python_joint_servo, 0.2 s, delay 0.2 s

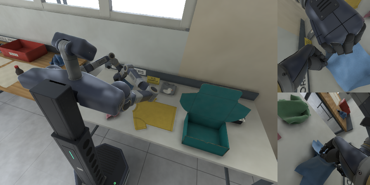R joints 21 68 -74 78 82 -65 -45, 527 25 98, 18 0 -98, 0 100 0, 0, tips 13 42 124, 24 50 125, 2 49 126, -13 47 122, -28 49 110. L joints 10 72 -57 42 85 -76 -70, 632 27 96, 12 0 -99, 0 100 0, 0, tips 15 -40 125, 20 -52 126, 4 -49 125, -12 -47 121, -28 -49 109. Torso joints 545. Base. Camera -417 -473 923, 72 22 -66, 33 -94 4
right.servo_j([0.374, 1.190, -1.298, 1.354, 1.435, -1.134, -0.783])
right.gripper.move(0.000)
right.move_thumb(0.013, 0.042, 0.124)
right.move_index(0.024, 0.050, 0.125)
right.move_middle(0.002, 0.049, 0.126)
right.move_ring(-0.013, 0.047, 0.122)
right.move_little(-0.028, 0.049, 0.110)
left.servo_j([0.175, 1.254, -0.999, 0.726, 1.486, -1.324, -1.230])
left.gripper.move(0.000)
left.move_thumb(0.015, -0.040, 0.125)
left.move_index(0.020, -0.052, 0.126)
left.move_middle(0.004, -0.049, 0.125)
left.move_ring(-0.012, -0.047, 0.121)
left.move_little(-0.028, -0.049, 0.109)
torso.move(0.545)
base.move(0.000, 0.000, 0.000)

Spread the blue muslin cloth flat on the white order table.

right.servo_j([0.371, 1.275, -1.253, 1.393, 1.480, -1.201, -0.718])
right.move_thumb(0.019, 0.073, 0.108)
right.move_index(0.019, 0.035, 0.118)
right.move_middle(0.005, 0.038, 0.120)
right.move_little(-0.028, 0.050, 0.110)
left.servo_j([0.194, 1.319, -0.987, 0.781, 1.503, -1.389, -1.155])
left.move_thumb(0.019, -0.072, 0.109)
left.move_index(0.019, -0.032, 0.117)
left.move_middle(0.005, -0.040, 0.120)
left.move_little(-0.028, -0.048, 0.109)
